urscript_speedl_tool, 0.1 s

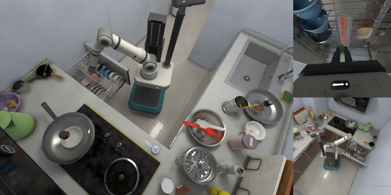R -516 1150 788, -36 84 41, -59 14 -79, 13. Base. Camera 1857, 3 92 40, 100 -3 0

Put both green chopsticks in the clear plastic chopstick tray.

speedl(in_tool([0.072, 0.023, 0.220, 0.09, -0.01, 0.01]), a=5)
rq_move(232)
set_base([0.000, 0.000, 0.00])
